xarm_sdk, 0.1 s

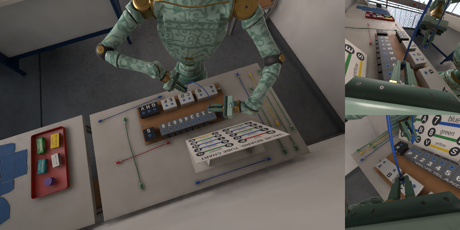R 380 -8 951, 19 77 -61, 97 -24 0, 12. L 483 147 954, -2 -92 -40, -100 2 1, 12. Base. Camera 828 37 1801, -32 -11 -94, -12 99 -7
right.set_servo_cartesian([380.4, -8.3, 950.9, -179.8, -52.6, 76.1])
right.set_gripper_position(90)
left.set_servo_cartesian([482.6, 146.5, 953.6, 179.2, -66.7, -90.3])
left.set_gripper_position(90)
base.move(0.0, 0.0, 0.0)

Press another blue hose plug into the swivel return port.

right.set_servo_cartesian([379.5, -8.9, 925.5, -179.9, -52.6, 76.1])
right.set_gripper_position(0)
left.set_servo_cartesian([482.7, 145.6, 926.1, 179.2, -66.7, -90.2])
left.set_gripper_position(0)
base.move(0.0, 0.1, 0.0)
